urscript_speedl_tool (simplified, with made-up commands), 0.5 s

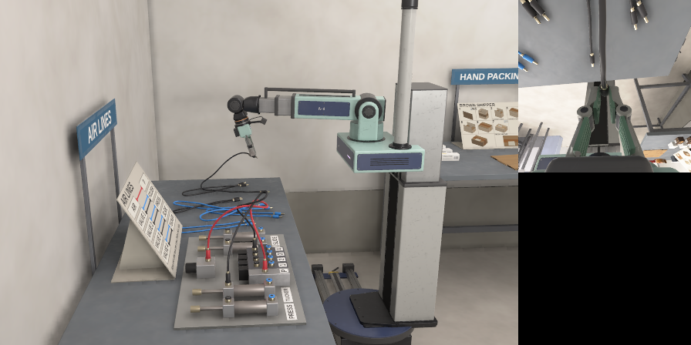R -35 589 2313, 30 95 0, 1 0 100, 12. Base. Camera 1591, 0 28 96, 100 1 0

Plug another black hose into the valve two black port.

speedl(in_tool([0.060, -0.003, -0.221, -0.02, 0.41, -0.05]), a=5)
rq_move(255)
set_base([0.000, 0.000, 0.000])
